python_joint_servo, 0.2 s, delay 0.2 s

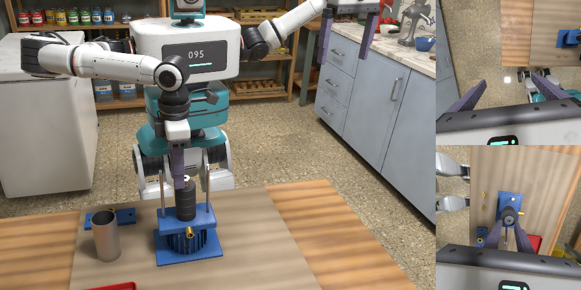R joints 111 34 -103 94 -73 87 -25, 480 -158 230, 0 0 -100, 99 -14 0, 34. L joints 155 54 -123 90 -54 113 -147, 379 347 448, 0 0 -100, 0 -100 0, 128. Torso joints 341. Base. Camera 1165 -334 732, -80 32 -50, 36 93 2
right.servo_j([1.931, 0.601, -1.803, 1.639, -1.277, 1.525, -0.429])
right.gripper.move(0.034)
left.servo_j([2.706, 0.938, -2.139, 1.573, -0.947, 1.970, -2.567])
left.gripper.move(0.128)
torso.move(0.341)
base.move(0.000, 0.000, 0.000)

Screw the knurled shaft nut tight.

right.servo_j([1.909, 0.487, -1.784, 1.565, -1.270, 1.522, -0.388])
right.gripper.move(0.028)
left.servo_j([2.705, 0.936, -2.139, 1.572, -0.947, 1.969, -2.567])
